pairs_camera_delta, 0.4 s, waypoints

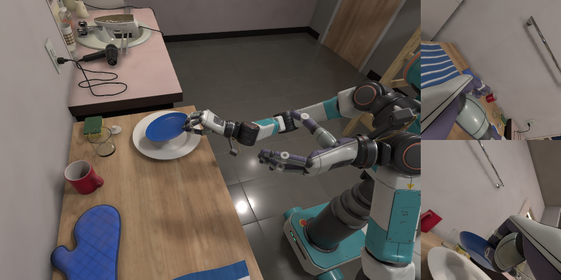R -84 -41 801, -89 21 40, -43 -66 -62, 0, tips 17 46 118, 20 58 122, 4 56 121, -13 57 119, -27 57 107. L 144 -11 451, -74 -51 45, 65 -71 27, 93, tips 15 10 122, 21 -103 119, 4 -105 123, -13 -106 119, -28 -101 98. Camera 672, 6 -67 -74

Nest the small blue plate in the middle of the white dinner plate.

R: position x=-7 y=+22 z=+42 rotation rx=-1.8 ry=+10.0 rz=-5.8 thumb thumb_x=+1 thumb_y=+24 thumb_z=-13 index index_x=+0 index_y=-24 index_z=-10 middle middle_x=+1 middle_y=-10 middle_z=-5 ring ring_x=+1 ring_y=-1 ring_z=+0 little little_x=-1 little_y=+1 little_z=+1 | L: position x=+0 y=+0 z=+0
